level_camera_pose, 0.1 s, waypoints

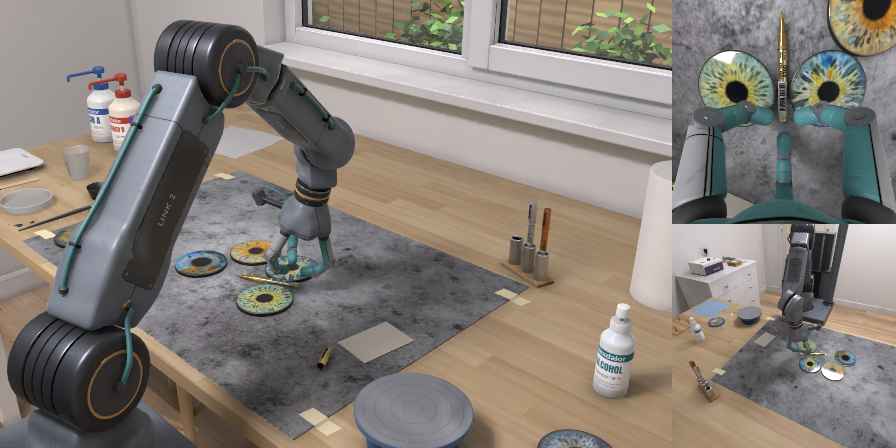R -85 630 1160, -24 97 9, 75 13 65, 26, tips 0 -21 133, 18 10 133, -18 11 133. Camera 665, -1 42 91, 100 1 0
R479657540476597509575513565026t500500500i500500500m500500500

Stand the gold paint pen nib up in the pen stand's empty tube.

R479659540476597508574513566026
